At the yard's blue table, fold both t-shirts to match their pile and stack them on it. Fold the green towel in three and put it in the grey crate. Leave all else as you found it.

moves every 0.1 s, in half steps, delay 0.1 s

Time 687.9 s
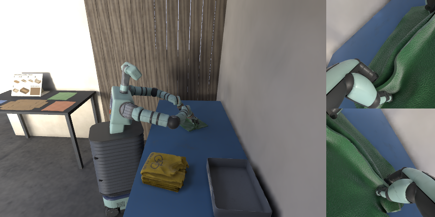C525 R563708605497600499590503544000t515553600i517569607m502561605e513654527 L549708647493600498405493469002t512473605i518459605m503457606e475659693

R498494501501500498500 L498494499501500498500
R498494499i499486498 L498494499501500498500
R498494499 L496494501501500496500
R496492499501502498500 L496492501
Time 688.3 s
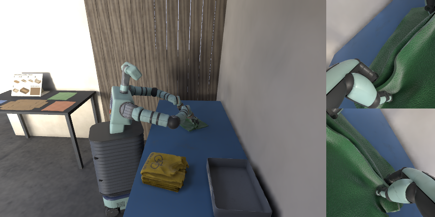C525 R563708605498600499590503544000t516553600i518568607m503561606e513654527 L549708647495600498405495469002t512473605i518459605m503457606e475659693

R496490501 L498492499501500498500
R498488499 L498488499501500498500
R498484499e501488502 L498484499501500498500
R498480499501500498500 L498482499501500498500
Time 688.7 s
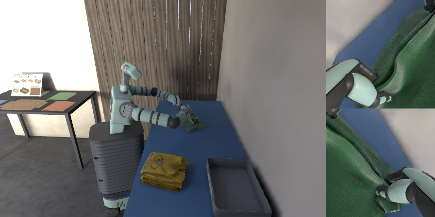C525 R563706605498600499590502543000t516553599i518568607m503561606e513653527 L549706647497600499405497469002t512473605i518459605m503457606e475658694

R498480501 L496480501501500498500
R498478501 L496478501501500498500
R498476499 L498478501501500498500
R496480499501500498500 L498480499502500499500
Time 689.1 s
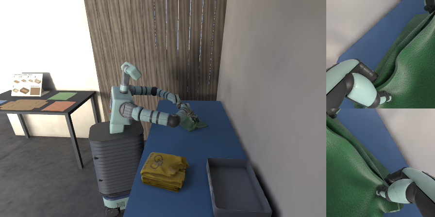C525 R563703605499600500590501544000t516553599i518568607m503561606e513650526 L549703647498600499405498469002t512473605i518459605m503457606e475656694

R496486501 L498484499502500499500
R498490501 L496490499501500498500
hold
L498498501
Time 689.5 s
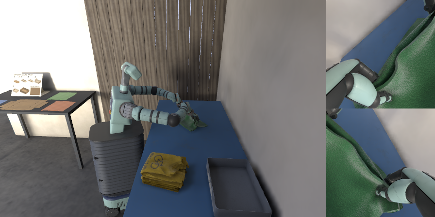C525 R563700605500600500590500544000t516553599i518568607m503561606e513649526 L549700646500600500405500469002t512473605i518459605m503457606e475655694

R498498499
hold
hold
R495490496 L498490501
R491482494501500498500 L497482503501500498500e501488502
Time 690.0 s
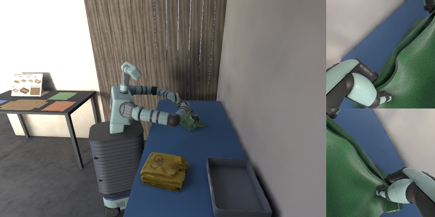C525 R563700605500600500590500544000t516553599i518568607m503561606e513649526 L549700647500600500405500469002t512473605i518459605m503457606e475655694

R492474492503500497500 L496474505501500496500
R492470492 L498470506501500496500
R492468492501500498500 L498466506
R493468494501500496500 L497468503501500498500
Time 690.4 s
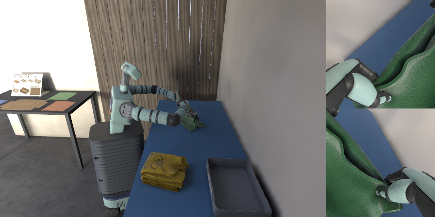C525 R562695603502600501590498544000t516553599i518568607m503561606e513647523 L550695647502600501405502469002t512473605i518459605m503457606e475652696

R495468496501500496500 L498468501503500497500
R497468497501500496500 L498466501504500495500
R497468497501500496500 L496468501
R496468499501500496500 L495468503501500496500
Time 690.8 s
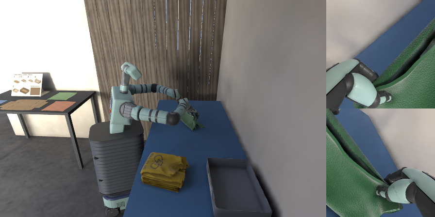C525 R561690603504600502590496544000t516554599i518568607m503561606e512644521 L550689648504600502405504469002t512473605i518459605m503457606e475649696

R498468499503502497500 L497466503502500494500
R498466499504502495500 L497464503502500494500
R496462499502502494500 L495462503502500494500
R495460503502502494500 L493460504502502494500
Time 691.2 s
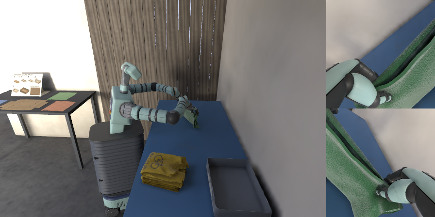C525 R561682602508600503590492543000t516554599i518568607m503561606e512641520 L550682648508600503405508470002t512473605i518459605m503457606e475646697

R492456506502502492500 L492456508504502493500
R488456507502502492500 L493454511504502493500
R490462506504502495500 L494462509502502494500
R493474504503502497500t502521485 L494472507
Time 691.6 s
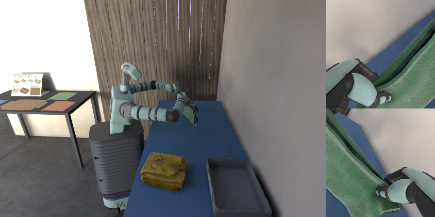C525 R560675603512599504590487542000t516554599i518569607m503561606e511637520 L549674649512599505405513471002t512473605i518459605m503457607e474641699

R495486503501502498500 L495484505
R498492501
L498496501
hold
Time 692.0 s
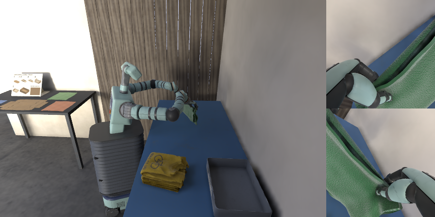C525 R559670604514599505590485541000t516554599i518569607m503561606e511636520 L548670651514599505405515471002t512473605i518459605m503457607e474640700

hold
hold
hold
hold
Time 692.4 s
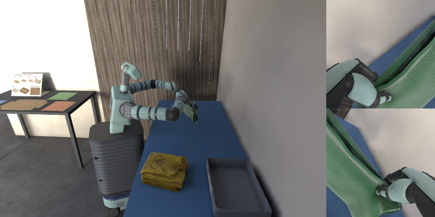C525 R559670604514599505590485542000t516554599i518569607m503561606e511636520 L548669651514599506405515471002t512473605i518459605m503457607e474640700

hold
hold
hold
hold
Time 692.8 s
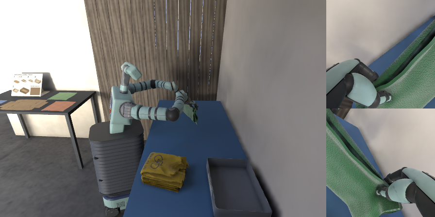C525 R559670604514599505590485541000t516554599i518569607m503561606e511636520 L548669651514599506405515471002t512473605i518459605m503457607e474640700

hold
hold
hold
hold
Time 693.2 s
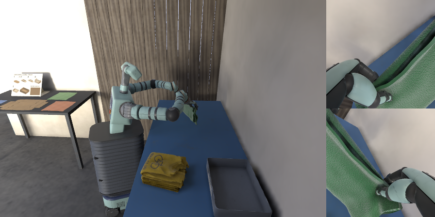C525 R559670604514599505590485541000t516554599i518569607m503561606e511636520 L548669651514599506405515471002t512473605i518459605m503457607e474640700

hold
hold
hold
hold
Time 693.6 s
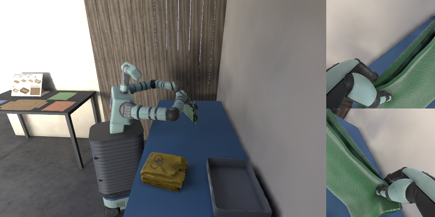C525 R559670604514599505590485541000t516554599i518569607m503561606e511636520 L548669651514599506405515471002t512473605i518459605m503457607e474640700

hold
hold
hold
hold
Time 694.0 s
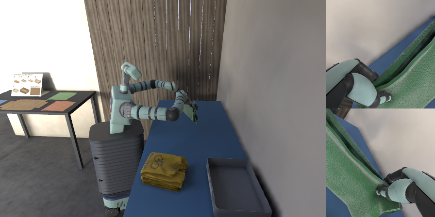C525 R559670604514599505590485541000t516554599i518569607m503561606e511636520 L548669651514599506405515471002t512473605i518459605m503457607e474640700

hold
R495486503501502496500 L496488505501502496500
R494474509502504494500 L495474511502502494500
R489462516502504492500 L493460517502504492500
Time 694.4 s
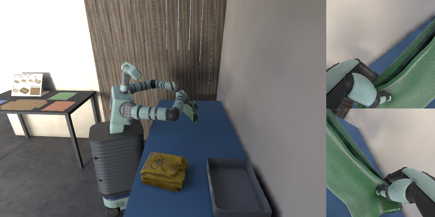C525 R559670605515599505590484541000t516554599i518569607m503561606e512635520 L548669651515599506405516472002t512473605i518459605m503457607e473639701

R486452519505504491500 L492450523503504490500
R486448521505504491500 L494448523505504491500
R488450520503506490500 L494448521505504491500
R488450520503506490500 L494446523503504490500
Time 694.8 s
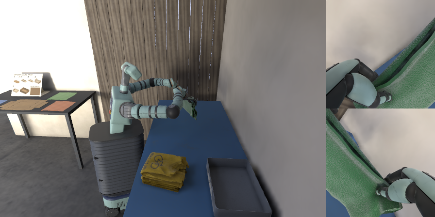C525 R558662608521598507590478538000t516554599i518569607m503561606e512632523 L548660655521598507406522475002t512472605i518459605m503456607e471636704

R486448519503504490500e502474521 L494448523503506490500
R486448519503504490500e501474519 L494448521503506490500
R486450519505504491500e502480523 L492448521503504490500
R489460516504504493500e501482519 L493456517502502492500
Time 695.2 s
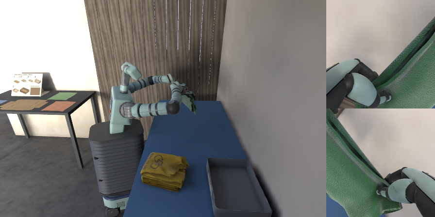C525 R556650613529595508589470535000t516554599i518569607m503561606e513626527 L548648660529595509407530479002t512472605i518459605m503456607e467632708

R494474509502504494500e501488513 L495472511502502494500
R497484503e502498509 L496486505
L498494501i497525485m502516490
L498496499
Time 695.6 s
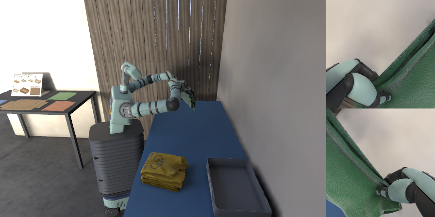C525 R554644616533594509588466532000t516554599i518569607m503561606e513623530 L547642663533594509408534481002t512472605i518459605m503456607e465630710

R497498497
hold
hold
B498493493
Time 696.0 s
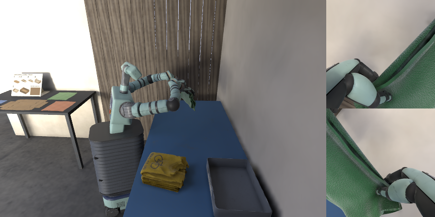C525 R554644616533594509588466532000t516554599i518569607m503561606e513623530 L547642663533594509408534481002t512472605i518459605m502457607e465630710

B494481478
B489468463
B484458450
B481450441
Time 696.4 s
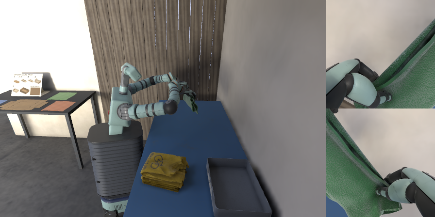C525 R555644594533594506591466525000t516554599i518569607m503561606e508623515 L552642642533594506407534488002t512472605i518459605m502457607e472630697

B479446437
B480446437
B482451442
L499498510500500500500 B484458451
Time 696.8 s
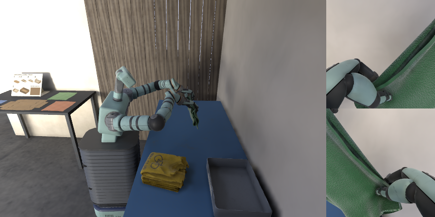C525 R548644538534594500594466507000t516554599i518569607m503561606e488623472 L553641585534594500406534507002t513472605i518459605m502457607e486630658

L499500510 B489469464
B494483479
B498493493
B500492500
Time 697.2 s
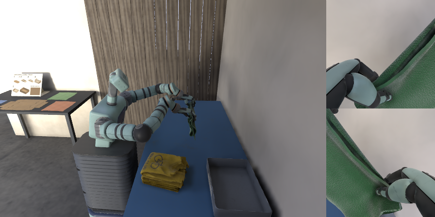C525 R540644511534594497594466498000t516554599i518569607m503561606e472623449 L550642558534594498407534516002t513472605i518459605m502457607e491630633

B501483501
B502472501
B502462500
B502453500
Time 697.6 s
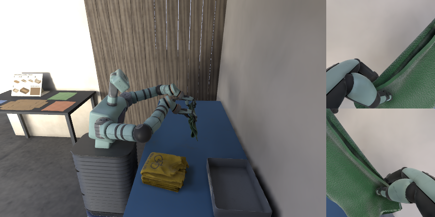C525 R541644509534594496594466499000t516554599i518569607m503561606e471623441 L551642555534594496407534515002t513472605i518459605m502457606e491630626

B503446500
B503441500
B503437500
B503435500
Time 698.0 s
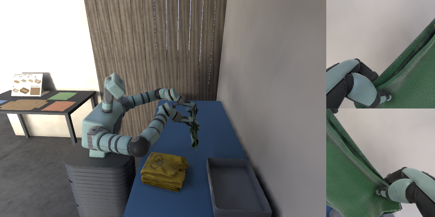C525 R539644480534594496594466499000t516554599i518569607m503561606e470623418 L549642526534594497407534515002t513472605i518459605m502457607e490630602

B503434500
B503434500
B503436500
B503440500
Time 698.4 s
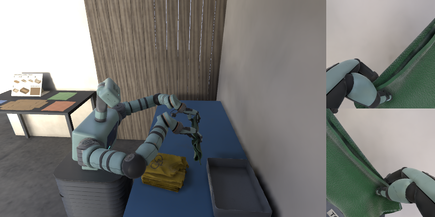C525 R538644454534594497594466498000t516554599i518569607m503561606e469623389 L548642500534594497407534515002t513472605i518459605m502457607e489630573

B503446500
B502453499
B502461499
B501470500
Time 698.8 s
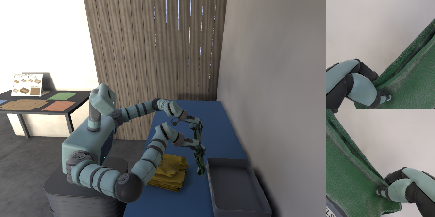C525 R537644426534594497594466498000t516554599i518569607m503561606e468623364 L547642472534594498407534516002t513472605i518459605m502457607e488630549

B501479500
B501489500
hold
hold
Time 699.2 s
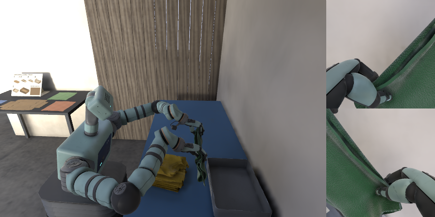C525 R537644418534594497594466498000t516554599i518569607m503561606e467623355 L547642465534594497407534516002t513472605i518459605m502457607e487630539

hold
hold
hold
hold
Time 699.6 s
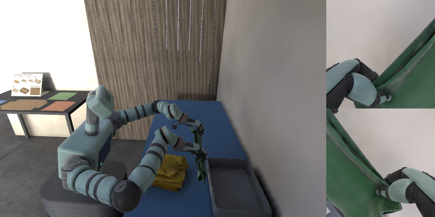C525 R537644420534594496594466498000t516554599i518569607m503561606e467623354 L547642466534594497407534515002t513472605i518459605m502457607e487630539

hold
hold
hold
hold
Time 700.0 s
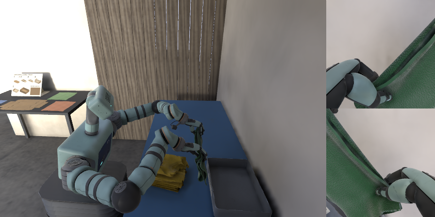C525 R537644419534594497594466498000t516554599i518569607m503561606e467623354 L547642466534594497407534515002t513472605i518459605m502457607e488630539

hold
hold
hold
hold
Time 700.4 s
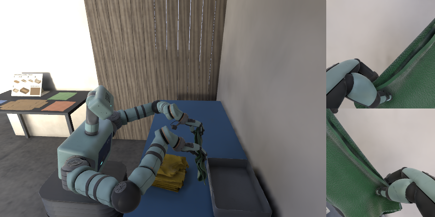C525 R537644419534594497594466498000t516554599i518569607m503561606e467623354 L547642466534594497407534515002t513472605i518459605m502457607e487630539

hold
hold
hold
hold
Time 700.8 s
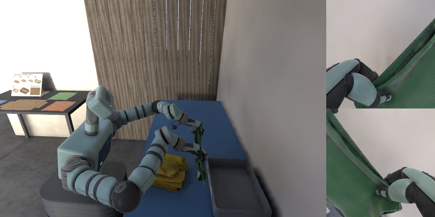C525 R537644419534594497594466498000t516554599i518569607m503561606e467623354 L547642466534594497407534515002t513472605i518459605m502457607e487630539

R498498499 L498498499
R500510500e508524502 L500510500e507520496
R500530500499500502500e516548500 L500530500499500502500e516544496
R502546499e523566498 L502546501e521562498
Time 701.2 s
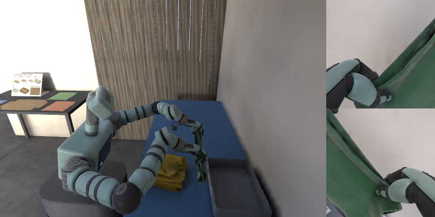C525 R537645419534594497594466498000t516554599i518569607m503561606e468624354 L547643466534594497407534515002t513472605i518459605m502457607e488631539

R504552499e524572496 L504554501e523568500
R500550500e522566496 L502550501500500500500e520562501
R496540501e520556495 L496538501e518552501
R494530500e519550497 L491530502e518546501
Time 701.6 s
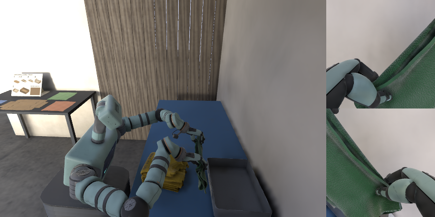C525 R538659419533594496595467499000t516554599i518569607m503561606e472639353 L548657466532595497407532515002t513472605i518459605m502457606e492645539

R492526500e519546497 L491526502e518544501
R494518500e518540496 L494518500501500498500e519538499
R494502500501500498500e513524499 L494502500e513520499
R494492500 L494490500e506506500
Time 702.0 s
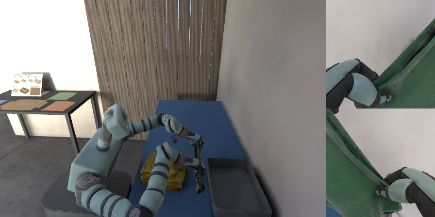C525 R537665419533594496594467499000t516554599i518569607m503561606e476649352 L547663466533594497407533515002t513472605i518459605m502457607e496654540

R492490500
hold
hold
hold
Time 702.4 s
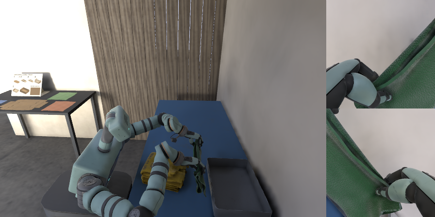C525 R536663419534594497594466499000t516554599i518569607m503561606e477649352 L546661466534594497407534515002t513472605i518459605m502457607e497654539

hold
hold
L496498501
hold
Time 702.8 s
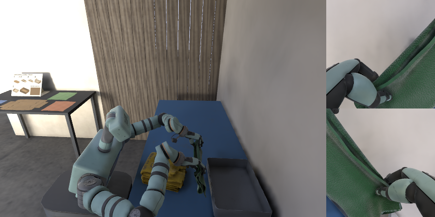C525 R537664419534594497594466499000t516554599i518569607m503561606e477649352 L547662466533594497407533515002t513472605i518459605m502457607e497654539

hold
hold
hold
hold
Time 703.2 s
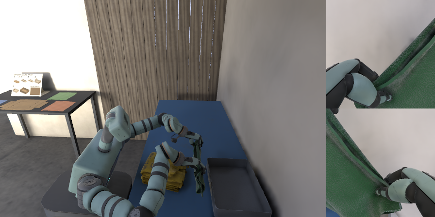C525 R537664419534594497594466499000t516554599i518569607m503561606e477649352 L547662466533594497407533515002t513472605i518459605m502457607e497654540

hold
hold
hold
hold
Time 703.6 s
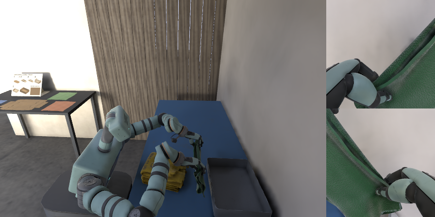C525 R537664419534594497594466499000t516554599i518569607m503561606e477649352 L547662466533594497407533515002t513472605i518459605m502457607e497654540

hold
hold
hold
hold
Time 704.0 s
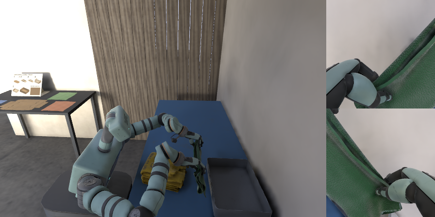C525 R537664419534594497594466499000t516554599i518569607m503561606e477649352 L547662466533594497407533515002t513472605i518459605m502457607e497654540

hold
hold
hold
hold
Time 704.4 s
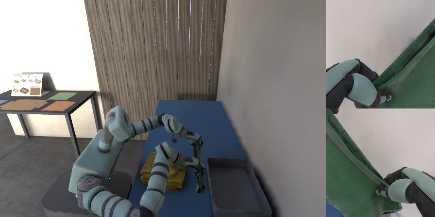C525 R537664419534594497594466499000t516554599i518569607m503561606e477649352 L547662466533594497407533515002t513472605i518459605m502457607e497654540

hold
hold
hold
hold
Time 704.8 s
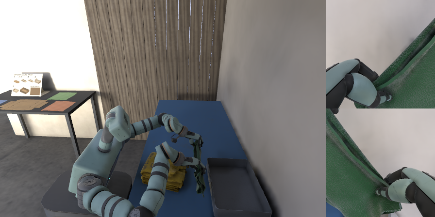C525 R537664419534594497594466499000t516554599i518569607m503561606e477649352 L547662466533594497407533515002t513472605i518459605m502457607e497654540

hold
hold
hold
hold
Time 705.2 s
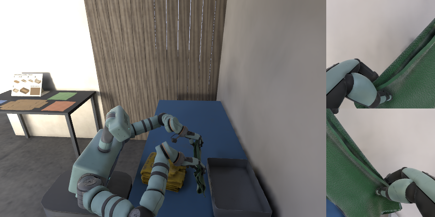C525 R537664419534594497594466499000t516554599i518569607m503561606e477649352 L547662466533594497407533515002t513472605i518459605m502457607e497654540

hold
hold
R507494498501502498500 L507492498499500498500
R520492495499502496500 L519490497499500496500
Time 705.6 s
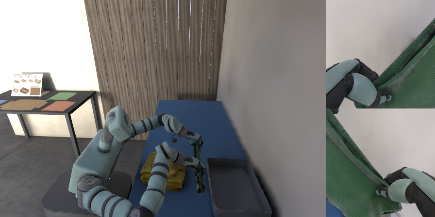C525 R537664419534594497594466499000t516554599i518569607m503561606e477649352 L547662466534594497407534515001t513472605i518459605m502457607e497654540

R533490494500500494500 L530488496500502494500
R539488494500500492500 L539486494500502492500
R543490493500502492500 L545488494498500491500
R546492492500502492500 L545490494498500491500
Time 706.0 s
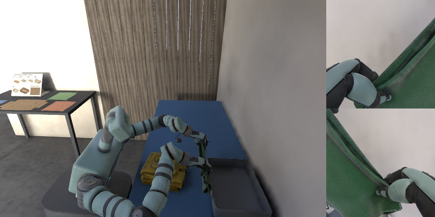C525 R545662418538592496593462498000t516554599i518569607m503561606e478651353 L555660464538593497409538516001t513472605i518458605m502457607e498655537

R548494492500500492500 L547492494499502489500
R550496493501500490500 L549494495499502489500
R553498494499500489500 L553496496499500489500
R555500494499500489500 L555498496499500489500
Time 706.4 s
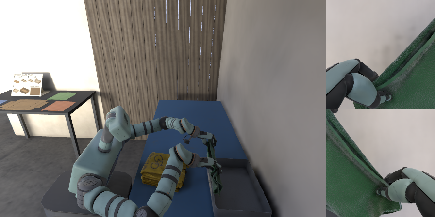C525 R557662416543590496590457498000t516554599i518569607m503561606e480654356 L566659462543590496411543516001t513472605i518458605m502457607e500658533

R555500494501502490500m501482494 L555498496499500489500
R555500496501502490500 L555498496499500489500
R553500496499500489500e511508522 L552498498499500489500
R551502495499500489500 L551498497499500489500
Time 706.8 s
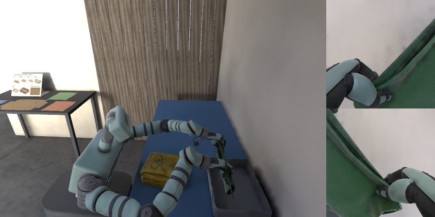C525 R570662415549587495587451498000t516554599i518569607m503561606e483657360 L579659461549587495414549515001t513472605i518458605m502457607e501660527

R551502495499500489500 L549500497499500489500
R553506494501500490500 L551504497499500489500
R551508495501500490500 L551506497499500489500
R549510495499500489500 L549508497499500489500
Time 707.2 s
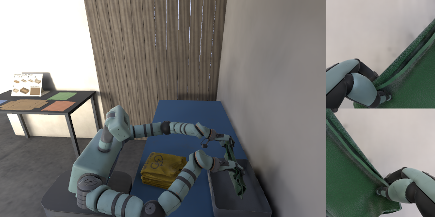C525 R582664414554584495584446499000t516554599i518569607m503561606e486659365 L591660460555584495418555515001t513472604i518458605m502457607e502660521

R543510495499500489500 L542508497499500489500
R536510497501500490500 L535508499499500489500
R528512497500500492500 L527510499500500492500
R521514498500500494500 L521512499500500494500
